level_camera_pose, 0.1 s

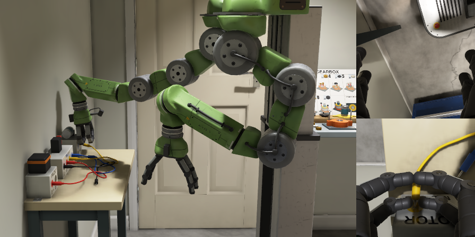R -373 512 1776, 15 99 0, 6 -1 -100, 0, tips 18 -8 130, 18 5 130, -18 11 130, -18 -12 130. L -22 473 1235, -4 100 9, 95 7 -32, 126, tips 18 74 147, 18 -74 147, -18 -74 147, -18 74 147. Base. Camera 550, 0 22 98, 100 -1 0
R407628694515599500506499400000t500500500i500500500m500500500r500500500 L495618559496600509595507468126t500500500i500500500m500500500r500500500 B500500500

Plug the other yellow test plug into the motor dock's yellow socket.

R407628694515599500505499400000t500502499i500497499m500498498r500502498
